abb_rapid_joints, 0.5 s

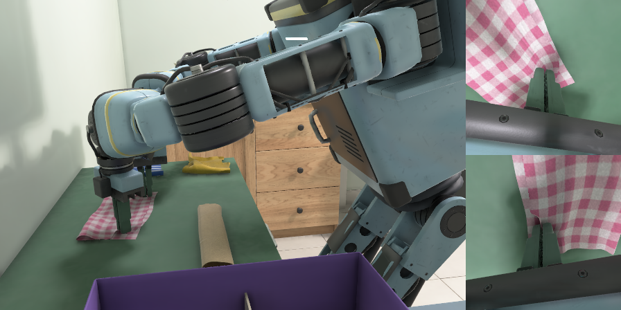R joints 100 22 -94 87 76 -80 -29, 515 -87 794, 0 0 -100, 99 10 0, 2. L joints 101 22 -94 81 78 -79 -81, 544 102 794, 0 -1 -100, -62 79 -1, 2. Torso joints 417. Base. Camera 396 865 1153, -10 -95 -28, -99 11 -4
T_ROB_R: MoveAbsJ [100.4,22.3,-93.8,87.2,76.1,-80.0,-29.1], vmax, fine, tool0;
T_ROB_R: g_MoveTo 1.9;
T_ROB_L: MoveAbsJ [101.1,22.1,-93.6,81.0,77.9,-78.7,-81.5], vmax, fine, tool0;
T_ROB_L: g_MoveTo 1.8;
Set_torso [416.6];
Set_base [0.0,0.0,0.0];

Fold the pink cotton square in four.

T_ROB_R: MoveAbsJ [100.2,22.9,-94.0,88.6,75.7,-80.0,-28.2], vmax, fine, tool0;
T_ROB_R: g_MoveTo 13.3;
T_ROB_L: MoveAbsJ [101.0,23.1,-93.8,82.4,77.5,-78.9,-80.9], vmax, fine, tool0;
T_ROB_L: g_MoveTo 14.8;
Set_base [0.0,-0.2,0.0];
